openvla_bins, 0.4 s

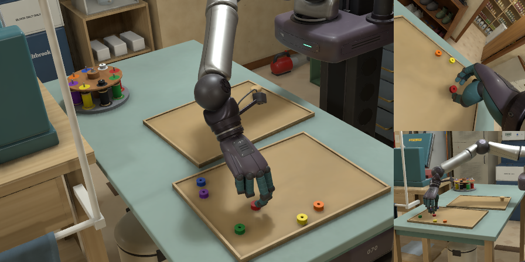R 124 136 1084, 10 86 51, 52 39 -76, 29, tips 15 25 124, 24 69 125, 6 69 125, -10 41 66, -21 39 60. Base. Camera 1501, -10 -86 -51

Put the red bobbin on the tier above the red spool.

129 135 132 128 128 128 79 128 128 128 128 128 128 128 128 128 128 128 128 128 128 128 128 128 128
